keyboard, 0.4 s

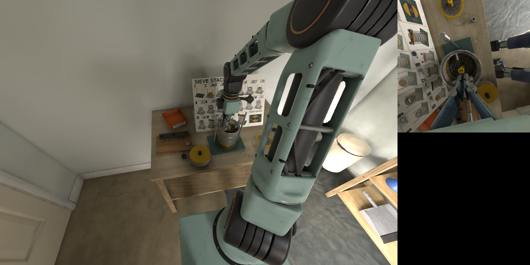R 127 543 497, 0 100 -1, 19 -1 -98, 3. Base. Head -10 50. Camera 692, 0 77 64, 100 0 0

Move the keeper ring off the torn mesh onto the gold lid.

> r41 x3
